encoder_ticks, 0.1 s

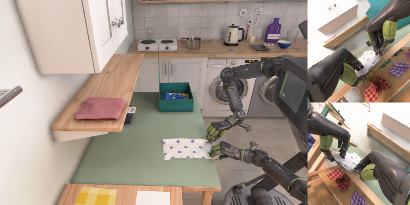R joints 60 41 -122 117 -47 -64 115, 406 -52 838, 54 30 -79, 68 39 62, 0, tips 15 39 125, 21 50 126, 5 49 126, -12 47 122, -27 49 109. L joints 18 38 -76 110 -64 -49 99, 414 36 832, 66 -27 -70, -65 26 -72, 24, tips 15 -10 125, 21 -49 125, 4 -49 125, -12 -54 122, -28 -55 109. Torso joints 459. Base. Camera 667 852 1625, 6 -86 -51, -100 -5 -3
2732,2509,660,3379,1513,1323,3352,0,15,39,125,21,50,126,5,49,126,-12,47,122,-27,49,109,2249,2475,1187,3305,1323,1485,3173,24,15,-10,125,21,-49,125,4,-49,125,-12,-54,122,-28,-55,109,459,0,0,2048

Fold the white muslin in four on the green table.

2732,2509,660,3378,1513,1323,3352,0,20,79,102,18,26,114,5,35,119,-12,48,121,-27,49,109,2250,2477,1186,3312,1330,1482,3160,6,16,-29,123,20,-44,123,4,-47,123,-13,-46,122,-28,-49,109,459,0,0,2048
